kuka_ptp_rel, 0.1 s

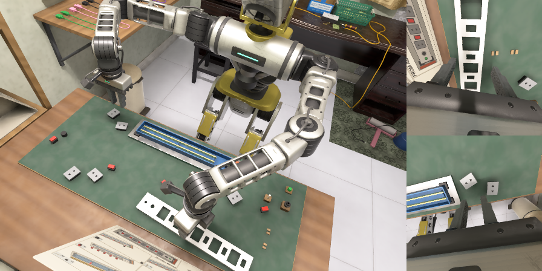R joints 107 73 -103 113 -84 92 -145, 385 -336 122, 0 0 -100, 7 -100 0, 27. L joints 90 7 -97 42 -84 86 112, 595 91 64, 0 0 -100, -98 22 0, 72. Torso joints 321. Base. Camera 809 156 728, -59 -22 -78, -47 87 11

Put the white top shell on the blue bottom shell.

L: PTP_REL {A1 -0.53, A2 -0.42, A3 -0.22, A4 -1.22, A5 -0.17, A6 -0.54, A7 2.83}
